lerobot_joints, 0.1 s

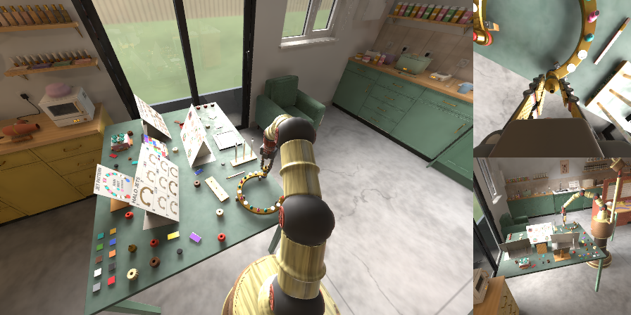R joints 27 34 29 69 0 47 -151, 639 -310 106, 0 0 -100, 83 56 0, 32. Torso joints 277. Base. Camera 53 155 950, 64 -28 -72, -41 -91 0
{"j1.pos": 27.1, "j2.pos": 34.3, "j3.pos": 28.9, "j4.pos": 69.3, "j5.pos": 0.0, "j6.pos": 47.0, "j7.pos": -151.0, "grip.pos": 24, "t1.pos": 276.9, "forward.pos": 0.0, "left.pos": 0.0, "turn_left.pos": 0.0}

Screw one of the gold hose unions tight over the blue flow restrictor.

{"j1.pos": 27.1, "j2.pos": 35.0, "j3.pos": 29.4, "j4.pos": 69.2, "j5.pos": 0.0, "j6.pos": 45.6, "j7.pos": -151.0, "grip.pos": 0, "t1.pos": 276.9, "forward.pos": 0.1, "left.pos": 0.1, "turn_left.pos": 0.0}
